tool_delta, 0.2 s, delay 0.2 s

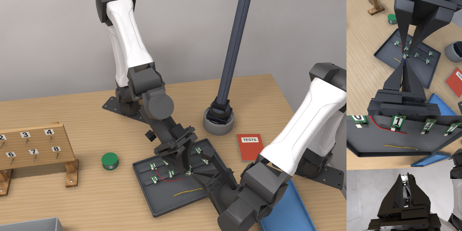R 27 701 491, 56 62 -54, 69 1 72, 17. L 56 678 457, -58 61 54, 69 2 72, 5. Camera 795, 0 71 70, 100 0 0

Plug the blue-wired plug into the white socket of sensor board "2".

R500500500500500500490 L500500504500500500499
